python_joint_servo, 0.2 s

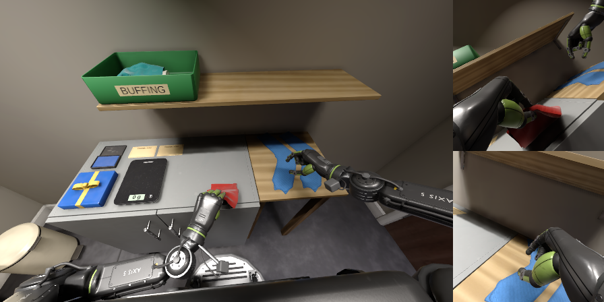R joints 68 90 -101 125 -32 -12 129, 425 -281 910, 35 43 -83, 90 10 43, 17, tips 15 25 124, 15 69 125, 6 43 74, -10 40 66, -21 39 60. L joints 16 37 -82 127 -67 -56 89, 339 -13 873, 69 -38 -61, -55 27 -79, 0, tips 15 -37 125, 16 -52 126, 6 -45 64, -10 -43 57, -22 -41 52. Torso joints 414. Base. Camera 99 -8 1381, 67 -5 -74, -8 -100 0
right.servo_j([1.184, 1.577, -1.765, 2.177, -0.557, -0.214, 2.259])
right.gripper.move(0.017)
right.move_thumb(0.015, 0.025, 0.124)
right.move_index(0.015, 0.069, 0.125)
right.move_middle(0.006, 0.043, 0.074)
right.move_ring(-0.010, 0.040, 0.066)
right.move_little(-0.021, 0.039, 0.060)
left.servo_j([0.272, 0.647, -1.423, 2.218, -1.177, -0.975, 1.546])
left.gripper.move(0.000)
left.move_thumb(0.015, -0.037, 0.125)
left.move_index(0.016, -0.052, 0.126)
left.move_middle(0.006, -0.045, 0.064)
left.move_ring(-0.010, -0.043, 0.057)
left.move_little(-0.022, -0.041, 0.052)
torso.move(0.414)
base.move(0.000, 0.000, 0.000)

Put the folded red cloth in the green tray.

right.move_little(-0.021, 0.039, 0.059)
left.servo_j([0.310, 0.644, -1.388, 2.283, -0.990, -1.000, 1.438])
left.move_thumb(0.016, -0.051, 0.121)
left.move_index(0.018, -0.041, 0.122)
left.move_ring(-0.010, -0.043, 0.056)
left.move_little(-0.022, -0.042, 0.051)
